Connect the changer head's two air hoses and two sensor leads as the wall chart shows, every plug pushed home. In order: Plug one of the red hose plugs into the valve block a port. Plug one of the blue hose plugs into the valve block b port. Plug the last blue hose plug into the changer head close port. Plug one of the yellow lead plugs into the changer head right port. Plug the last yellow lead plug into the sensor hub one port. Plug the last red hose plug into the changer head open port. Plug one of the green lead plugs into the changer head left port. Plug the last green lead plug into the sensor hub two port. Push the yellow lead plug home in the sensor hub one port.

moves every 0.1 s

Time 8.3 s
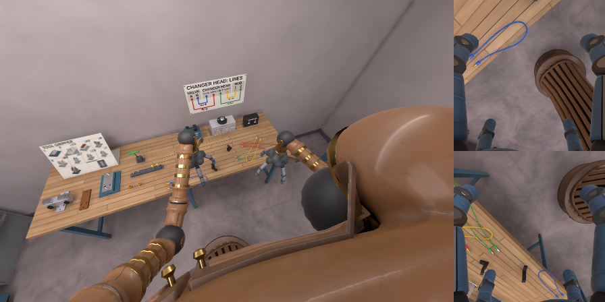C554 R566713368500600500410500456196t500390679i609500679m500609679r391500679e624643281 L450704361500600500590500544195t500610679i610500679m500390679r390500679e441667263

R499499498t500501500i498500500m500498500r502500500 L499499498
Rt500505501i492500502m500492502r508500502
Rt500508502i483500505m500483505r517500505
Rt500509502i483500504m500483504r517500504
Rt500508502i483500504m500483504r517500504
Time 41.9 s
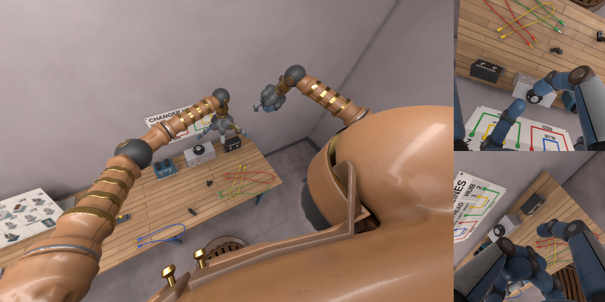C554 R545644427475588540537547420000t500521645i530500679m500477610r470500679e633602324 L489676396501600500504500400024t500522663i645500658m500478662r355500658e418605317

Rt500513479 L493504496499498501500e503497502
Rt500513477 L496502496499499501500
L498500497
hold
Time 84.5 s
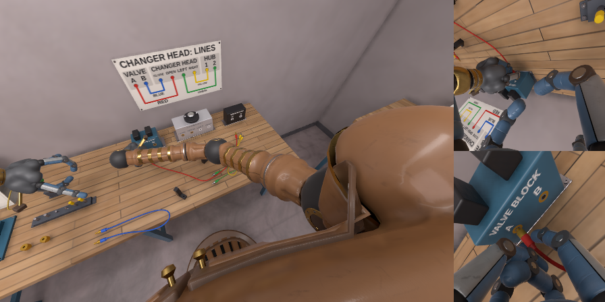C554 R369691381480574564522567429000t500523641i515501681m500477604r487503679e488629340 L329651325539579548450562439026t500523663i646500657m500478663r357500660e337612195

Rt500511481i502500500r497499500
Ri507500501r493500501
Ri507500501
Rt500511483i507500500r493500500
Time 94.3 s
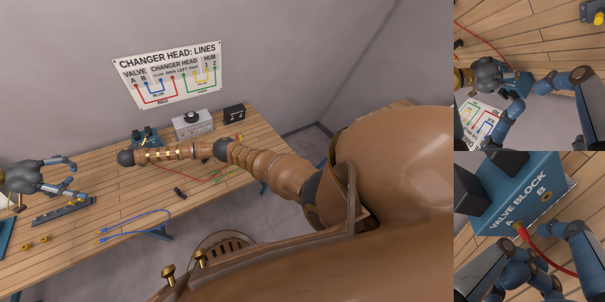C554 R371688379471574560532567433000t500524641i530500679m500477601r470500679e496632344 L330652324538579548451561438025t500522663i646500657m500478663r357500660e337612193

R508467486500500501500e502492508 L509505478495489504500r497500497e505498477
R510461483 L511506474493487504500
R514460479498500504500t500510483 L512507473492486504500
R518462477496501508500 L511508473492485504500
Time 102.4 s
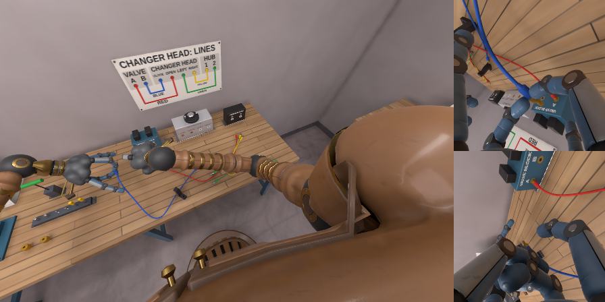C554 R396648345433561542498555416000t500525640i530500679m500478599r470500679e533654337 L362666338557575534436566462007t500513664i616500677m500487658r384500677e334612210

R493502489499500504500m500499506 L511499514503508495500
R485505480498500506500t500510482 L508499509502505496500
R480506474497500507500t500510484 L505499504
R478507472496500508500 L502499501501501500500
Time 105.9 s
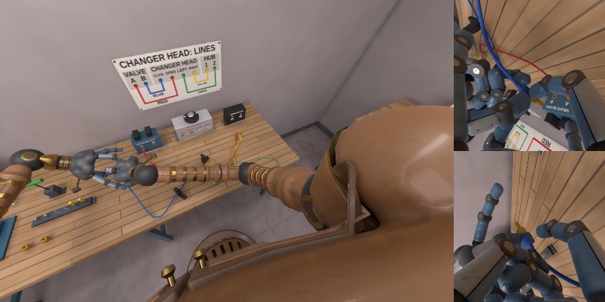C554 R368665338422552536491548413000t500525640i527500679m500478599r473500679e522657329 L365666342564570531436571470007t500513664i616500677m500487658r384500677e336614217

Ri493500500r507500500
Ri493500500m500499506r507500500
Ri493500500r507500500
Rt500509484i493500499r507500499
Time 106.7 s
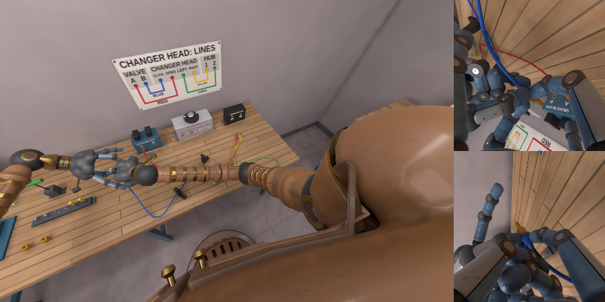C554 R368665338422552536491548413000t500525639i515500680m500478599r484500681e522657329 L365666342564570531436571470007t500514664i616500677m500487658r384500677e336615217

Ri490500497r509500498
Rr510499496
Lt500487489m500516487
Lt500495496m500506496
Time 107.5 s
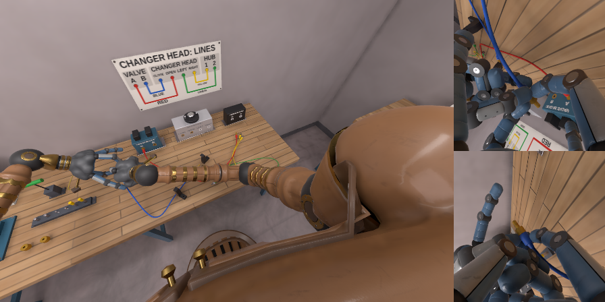C554 R368665338422552536491548413000t500525639i514500682m500478599r485499681e522657329 L365666342564570531436571470010t500516664i616500677m500487657r384500677e336614217

Ri490499495 Lt500508500i505500497m500491503r494500497
Lt500507499i517500491m500488504r483500491
Lt500504499i521500488m500491504r483500490
Li520500486m500497503r484500489
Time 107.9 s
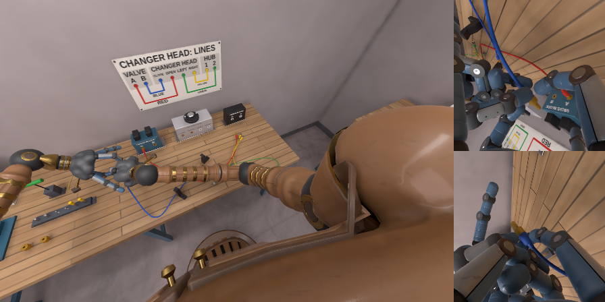C554 R368665338422552536491548413000t500525639i514499681m500478599r485499681e522657329 L365666342564570531436571470028t500523663i634500667m500476661r368500669e336614217

Li512500490m500501502r486500489
Li509500492r489500492
L500498499i509500492
L495491496r497500497e496493500
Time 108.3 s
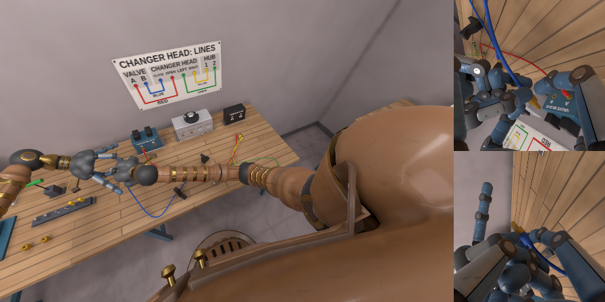C554 R368665338422552536491548413000t500525639i514499682m500478599r485499681e522657329 L365665342564570531436571470026t500523663i642500661m500477663r355500659e336614217

L488484492500499500500i505500496r499500499e494488497
L480479489499496501500i504500496
L474477486499492502500i502500498
L474481486498488503500
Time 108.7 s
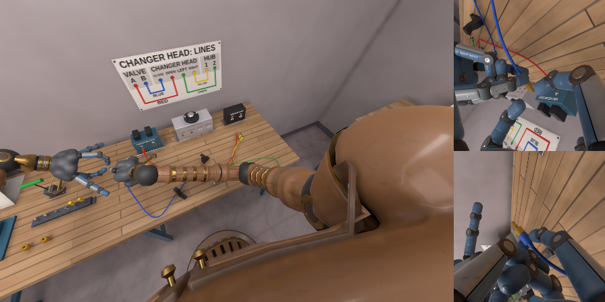C554 R368665338422552536491548413000t500525639i514499682m500478598r485500681e522657329 L354657337560572535438569463026t500523663i646500657m500477663r354500658e333609211

R502499501500500499500 L477486487498485503500e497489477
R506500508502500496500 L480489489498485504500e497488478
R510501516504500492500 L483491490497486503500e498489481
R514501524506501488500 L485493492497488503500
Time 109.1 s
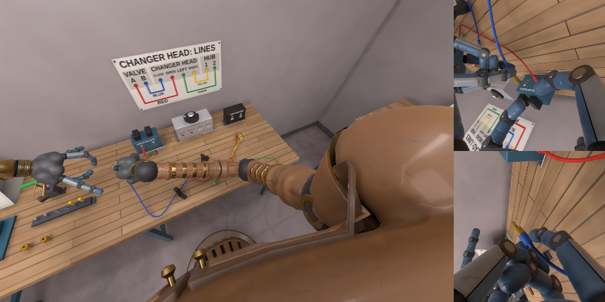C554 R371666344427557539496552415000t500525639i514499682m500478599r485500681e521655333 L344653333547576544445564447026t500523663i646500657m500477663r354500658e332603200

R517502529507501485500 L487494493498490502500
R519503530508501483500 L491495494499492502500
R519503530508501483500 L493496495499494502500
R518503530508501483500
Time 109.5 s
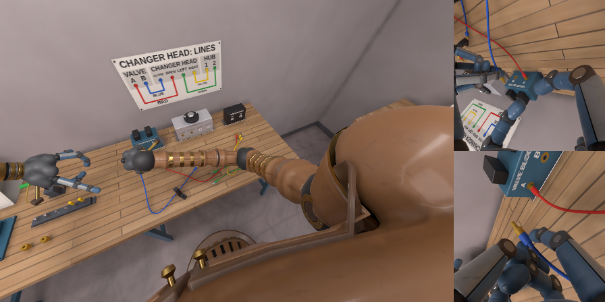C554 R379668358443567547509562422000t500525639i514499681m500478598r485500681e519646342 L340651331540579547449562440026t500523663i646500657m500477663r354500658e332601195

R518503531508501483500 L500498499500499500500
R518504531507501483500
R518507532507501483500
R516514532507501484500
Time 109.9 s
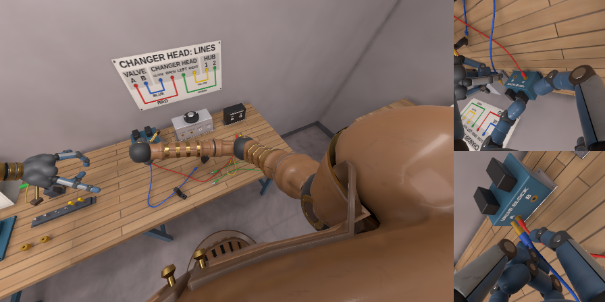C554 R387672372462573556525567430000t500525639i514499681m500478599r485499681e516637350 L340651331540578548450562440026t500523663i646500657m500477663r354500658e332601195

R513523529507501485500
R508531520504501491500
R503533512502501496500
R500529506501500499500 L502499499
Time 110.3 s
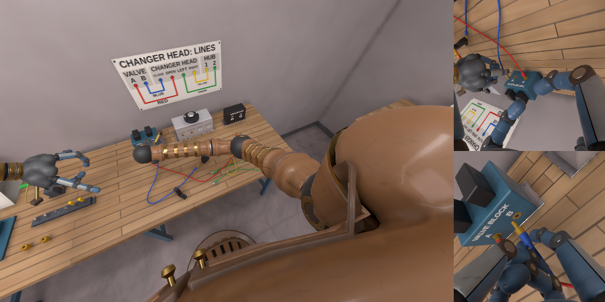C554 R390686381472574561532567433000t500525639i514499681m500478599r485499681e514635350 L340651331540578548450562440026t500523663i646500657m500477663r354500658e332601195

R500521503
R500510500
R501502499
hold
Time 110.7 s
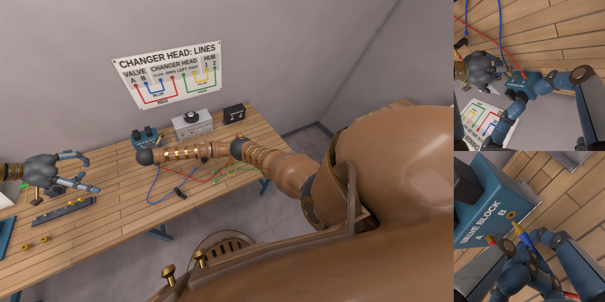C554 R389690382471574561532567433000t500525639i514499681m500478597r485499681e514637349 L340651331540578548450562440026t500523663i646500657m500477663r354500658e332601195

hold
hold
hold
hold
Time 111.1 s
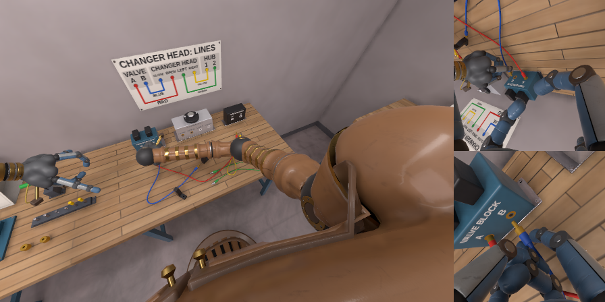C554 R389690382471574561532567433000t500525639i514499681m500478599r485499681e514637349 L340651331540578548450562440026t500523663i646500657m500477663r354500658e332601195

R500499502497500499500
R499499504494500497500
R498498505493500496500
R498499505492501497500
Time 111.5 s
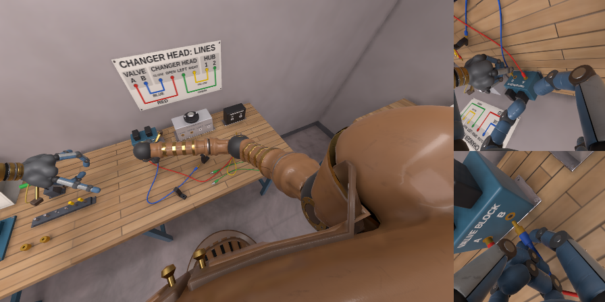C554 R388690383475580554535559428000t500525639i514500681m500478598r485499681e511634350 L340651331540578548450562440026t500523663i646500657m500477663r354500658e332601195

R498498505492501497500
R499498504493500497500
R500498502
hold
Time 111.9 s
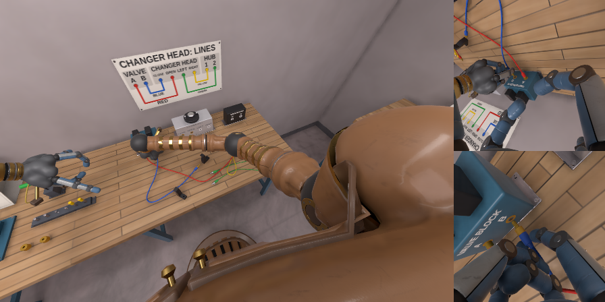C554 R387690384478585547536552423000t500525638i514500681m500478598r485499681e508632351 L340651331540578548450562440026t500523663i646500657m500477663r354500658e332601194

R502499500500500500500
R502499500
hold
R500498501499499500500
R500498503
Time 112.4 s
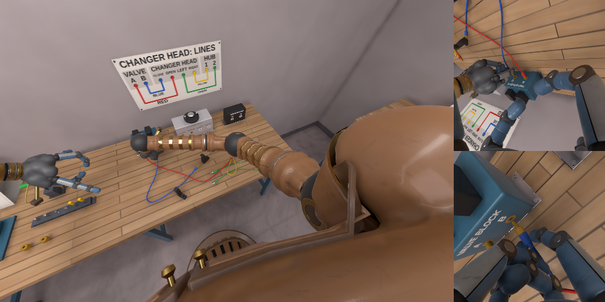C554 R387690385478586547537552423000t500525639i514500681m500478598r485499681e508631351 L340651331540578548450562440026t500523663i646500657m500477663r354500658e332601195

R500498503499499499500
R500499502
R500499503
R500499503
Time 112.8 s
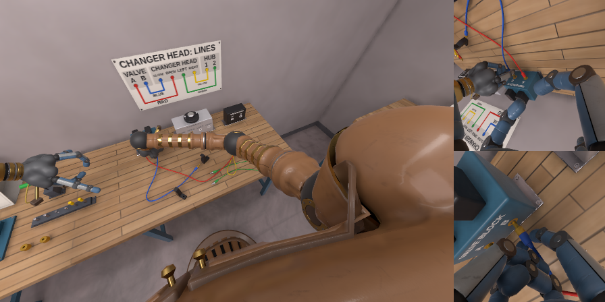C554 R387690386478586546538550422000t500525639i514500681m500478597r485499681e507630351 L340651331540578548450562440026t500523663i646500657m500477663r354500658e332601194

R499498503
R499498504
R499497505
R499497505
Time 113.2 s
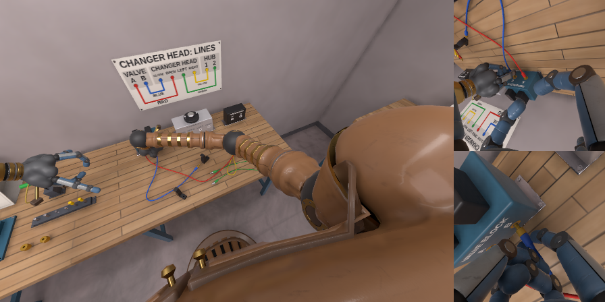C554 R386690388478586545538550422000t500525639i514502681m500478598r485501681e506629352 L340651331540578548450562440026t500523663i646500657m500477663r354500658e332601195

R500498504
hold
hold
hold
Rt500509483i507500501r493500501
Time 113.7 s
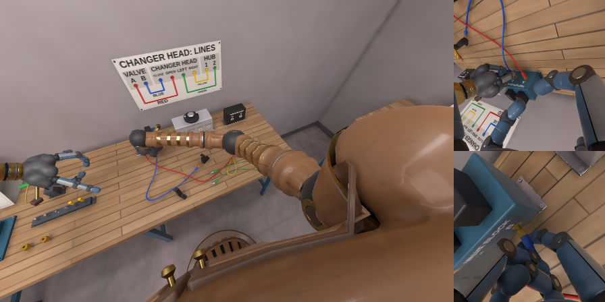C554 R385690388478586545538550422000t500525639i513502681m500477597r485501681e505629352 L340651331540578548450562440026t500523663i646500657m500477663r354500658e332601195

hold
Ri507500501r493500501
Rt500509484i507500501r495500500
Ri507499501r495499500
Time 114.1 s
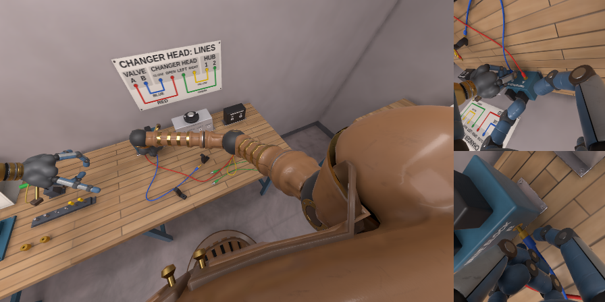C554 R385690389478586546538550422000t500525638i521502682m500478598r478501682e505629351 L340651331540578548450562440026t500523663i646500657m500477663r354500658e332601194

Rt500509484i506498500r495499499
Rr497499499
Rt500509483i502499498r499499498
Ri500500498r501500498
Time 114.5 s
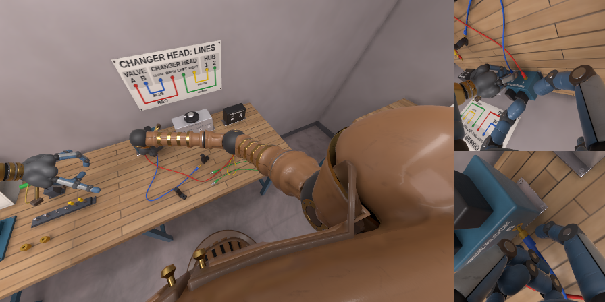C554 R385690389478586546538550423000t500525639i526500681m500478597r474500681e505629352 L340651331540578548450562440026t500523663i646500657m500477663r354500658e332601194

Ri498500498
hold
hold
R504500495505500503500
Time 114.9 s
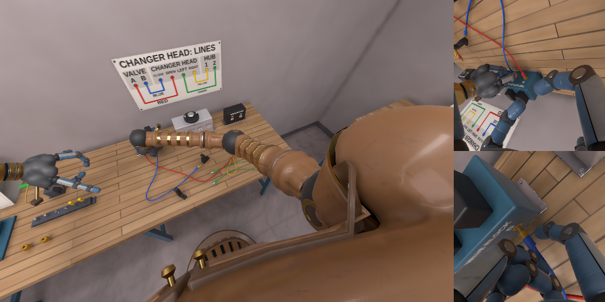C554 R385690389478586546538550422000t500525638i525500680m500478598r476500679e505629352 L340651331540578548450562440026t500523663i646500657m500477663r354500658e332601194

R506501491510500505500t500509484
R507502488512500506500
R506501489511501506500
R504501493507500504500
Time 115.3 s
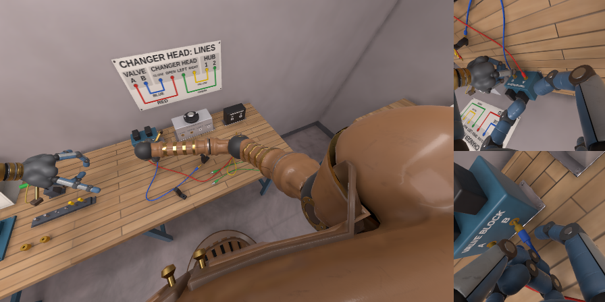C554 R387690385472576559533565431000t500526639i525500680m500478598r476500679e512635349 L340651331540578548450562440026t500523663i646500657m500477663r354500658e332601195

R502500498503500501500t500509483
hold
hold
Ri493500500r507500500
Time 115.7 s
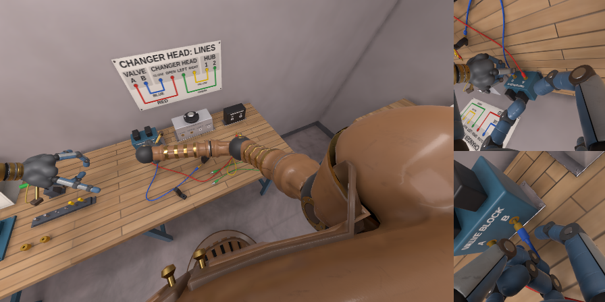C554 R388690385471574561532567433000t500525638i525500680m500478597r476500679e512636349 L340651331540578548450562440026t500523663i646500657m500477663r354500658e332601195

hold
Rt500509485i493500500r507500500
Ri491500498r508500499
Ri490500496r509500497
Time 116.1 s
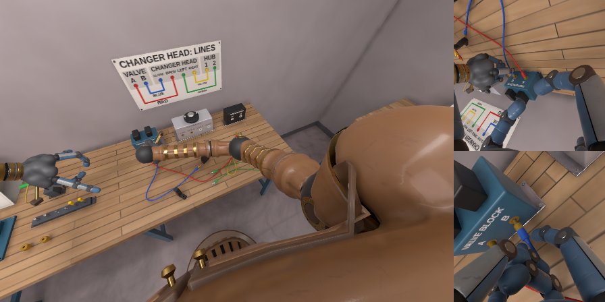C554 R388690385471574561532567433000t500525639i516500680m500478598r484500679e512636349 L340651331540578548450562440026t500523663i646500657m500477663r354500658e332601195

Rt500509484i489500496r511500496
Rt500509483i490500496r510500495
Ri489499495r512499495
Ri487499493r513499493
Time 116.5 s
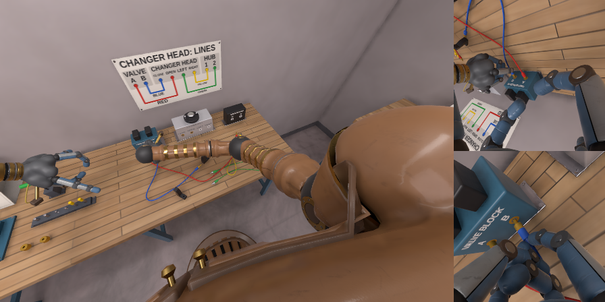C554 R388690385471574560532567433000t500525638i510500678m500478598r488501679e512636349 L340651331540578548450562440026t500523663i646500657m500477663r354500658e332601195

Rt500508486i485499491r514498492
Ri485498491
hold
Rt500509485
hold
R501498501
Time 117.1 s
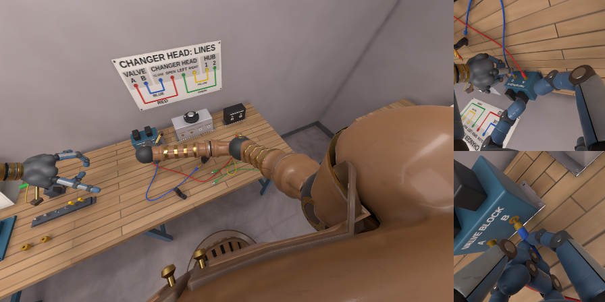C554 R388690385471574560532567433000t500525639i510500678m500478598r489500679e512636349 L340651331540578548450562440026t500523663i646500657m500477663r354500658e332601195

R501497503
R500498504
R499498505
R498498506
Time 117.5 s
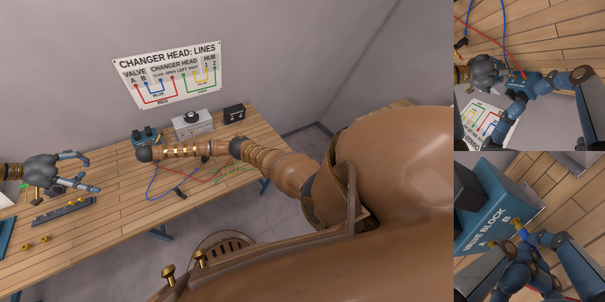C554 R387690386471574560532567433000t500526639i510501678m500478598r489501678e512636349 L340651331540578548450562440026t500523663i646500657m500477663r354500658e332601195

R498498507
R499498507
R499498509
R498498510t500509483i488495492
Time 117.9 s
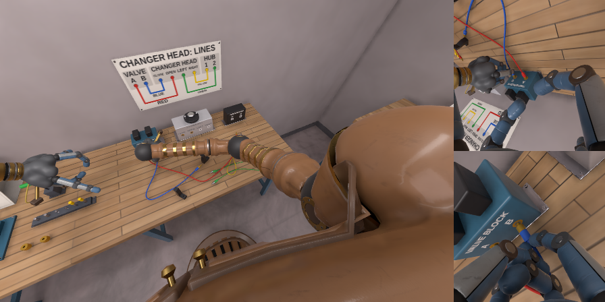C554 R386689387471575560533567433000t500526639i510504678m500478598r489504678e511635350 L340651331540578548450562440026t500523663i646500657m500477663r354500658e332601195

R498498510t500508486i485491491
R498499511i485489491
R498499510
hold
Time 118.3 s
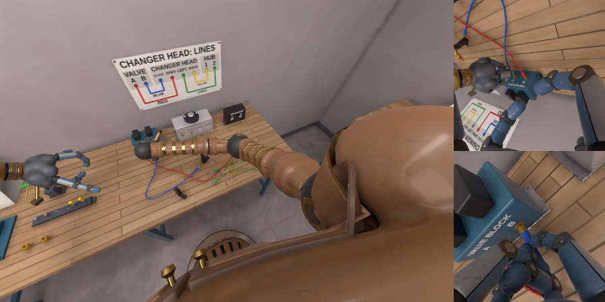C554 R385689388471575560533566433000t500526639i510505677m500478598r489506678e510634351 L340651331540578548450562440026t500523663i646500657m500477663r354500658e332601196

Rt500509484
hold
hold
hold
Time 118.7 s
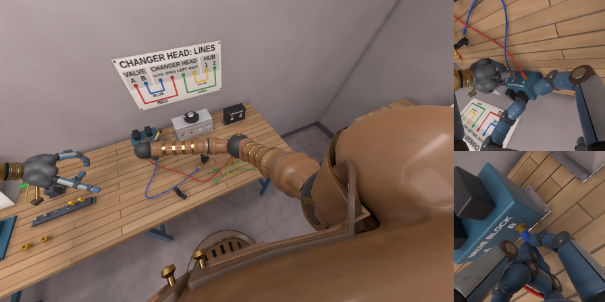C554 R385689389471575560533566433000t500526639i510503677m500478598r489505678e510634350 L340651331540578548450562440026t500523663i646500657m500477663r354500658e332601195

hold
hold
hold
hold
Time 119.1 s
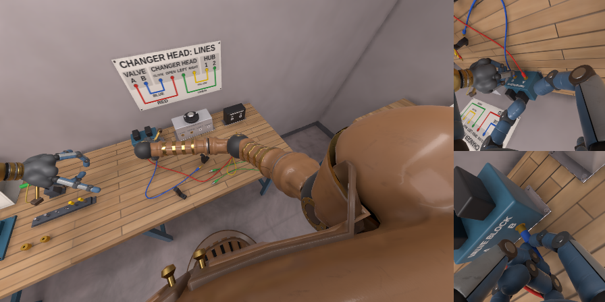C554 R385689389471575560533566433000t500526639i510503677m500478597r489505678e510634350 L340651331540578548450562440026t500523663i646500657m500477663r354500658e332601195

hold
R501500504
R502501501
R503502500
R503501499
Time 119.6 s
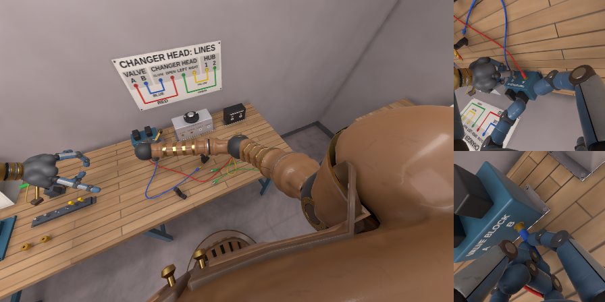C554 R386690388471575560532567433000t500526639i510500677m500478598r489501678e511635350 L340651331540578548450562440026t500523663i646500657m500477663r354500658e332601195

R503500499t500508485i491500495
R502500500t500508484i487503492
R502500500t500509483i485504491
Ri485505490
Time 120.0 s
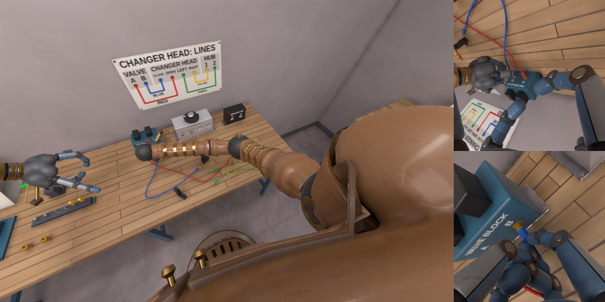C554 R386690387471574560532567433000t500526638i510499678m500478598r489500678e511635349 L340651331540578548450562440026t500523663i646500657m500477663r354500658e332601195

Rt500508486i485506491
Ri485507491
Ri507504501r493500501
Ri507502501
Rt500509484r493499501
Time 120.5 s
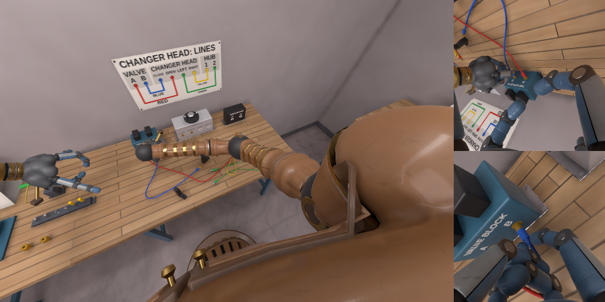C554 R387690387471574560532567433000t500526639i514502678m500477597r484500679e512635349 L340651331540578548450562440026t500523663i646500657m500477663r354500658e332601195

Rt500509483i507498500r493500500
Ri507498500r493500500
Rt500508486i507499500r493500500
Ri507499500r493500500
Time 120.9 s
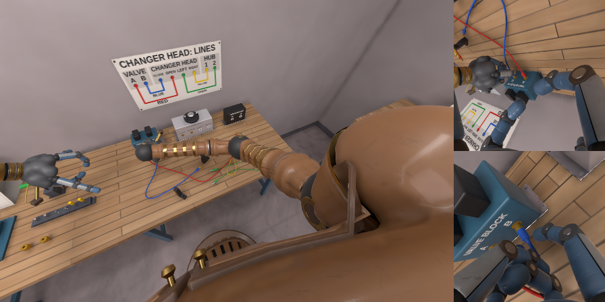C554 R387690387471574560532567433000t500526639i522500678m500478598r476500679e512635349 L340651331540578548450562440026t500523663i646500657m500477663r354500658e332601195

Ri508500501r493500500
Ri507500501
hold
hold
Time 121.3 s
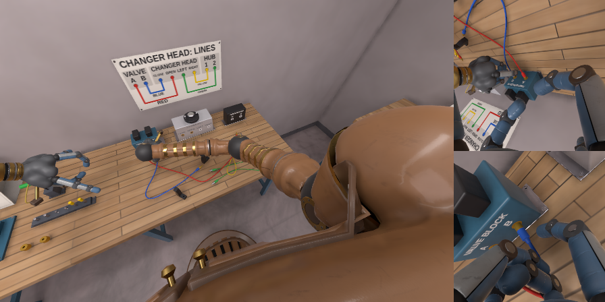C554 R387690387471574560532567433000t500526639i529500679m500477598r470500679e512635349 L340651331540578548450562440026t500523663i646500657m500477663r354500658e332601195

R503487495 Lt500499500
R506474490t500509484 L503499500t500497498i498500502m500503498r502500502
R510464486t500509483 L510500502499504501500t500499500i500499500m501500500r500500499
R515460485 L519501505498509502500m500500501r500500499
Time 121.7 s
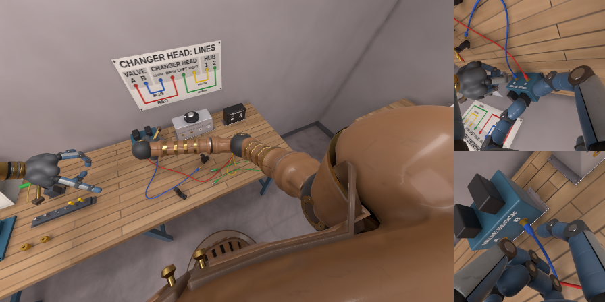C554 R390678382471574561532567433000t500526639i530500679m500477596r470500679e513634351 L343652331541579545447561441023t500521662i645500658m500478662r356500659e332601196

R526462491499500501500 L528502508497512504500i501500499m500500501e493490526
R537468499498500502500m500500508 L534503509496515504500e493489529
R545477505497500502500 L537502510496517505500r500500501e494491534
R549485509497501502500t500509485 L537503510496517505500e495491537
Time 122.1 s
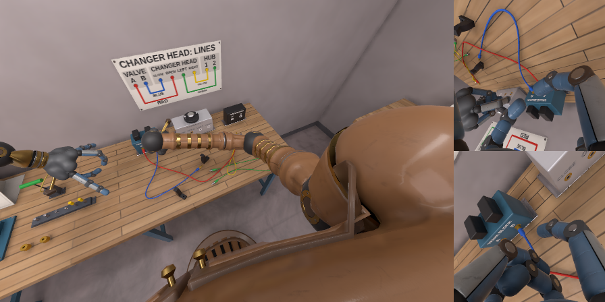C554 R406665382468575558530566431000t500526638i530500679m500478597r470500679e527634355 L357653335544584530430554453024t500522663i646500657m500478663r354500657e329597207

R551489512498501502500 L537503510497517505500r500500501e497492537
R550491514498500503500 L537503510497517505500e499493539
R550493514497500503500 L537503510497516505500e500492539
R551493513497500502500t500508483 L537503510498516505500r499500499e501491540
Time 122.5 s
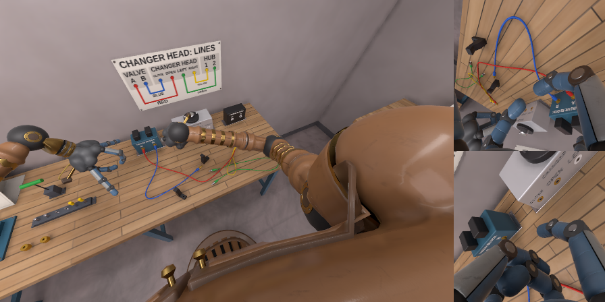C554 R427662388464575556527565429000t500526639i530500679m500478596r470500679e550639353 L373656339544589515416546471024t500522663i646500657m500478663r355500659e328593223

R551492514497500502500e548502493 L537503510499517506500
R551492514497500503500e548500491 L536504510499517506500
R551493514497500503500m500500508e548501486 L537503510499517506500
R551493514497501503500 L537503510499517506500
